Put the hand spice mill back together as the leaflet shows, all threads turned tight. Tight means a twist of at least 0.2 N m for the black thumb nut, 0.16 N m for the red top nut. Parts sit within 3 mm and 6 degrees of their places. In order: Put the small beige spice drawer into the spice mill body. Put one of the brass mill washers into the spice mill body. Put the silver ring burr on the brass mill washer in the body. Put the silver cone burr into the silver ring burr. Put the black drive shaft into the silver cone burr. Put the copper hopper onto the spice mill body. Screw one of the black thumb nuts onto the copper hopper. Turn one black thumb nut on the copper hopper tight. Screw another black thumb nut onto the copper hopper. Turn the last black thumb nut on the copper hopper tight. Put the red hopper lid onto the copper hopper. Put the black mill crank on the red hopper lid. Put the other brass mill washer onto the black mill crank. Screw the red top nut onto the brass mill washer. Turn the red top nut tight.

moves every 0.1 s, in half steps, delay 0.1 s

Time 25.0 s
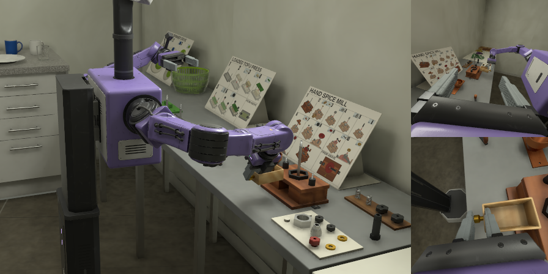C518 R539668667473581552588500547025e502607574 L483604791563507422422507438094e376632806

R500506500
hold
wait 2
R501506503499504502500
R500516504500510504500
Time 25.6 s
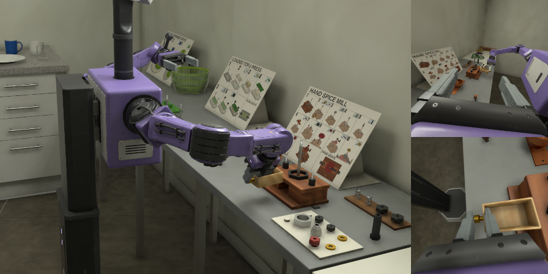C518 R539670667473581552588500547025e503608574 L483604791562507422422507438094e376632806

R501532507498518508500
R502544508497524510500
R502548508498520508500
R505544507498516504500
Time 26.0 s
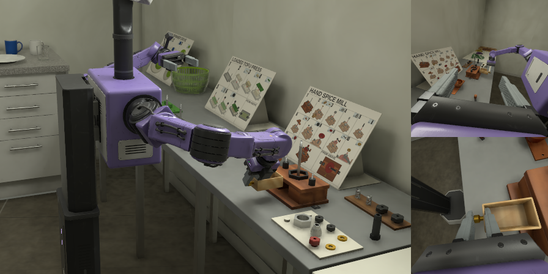C518 R539675668474581553592504539025e504608575 L483604791562507422422507438094e376632806

R507538508499508502500
R510530510
R513520514
R516510517
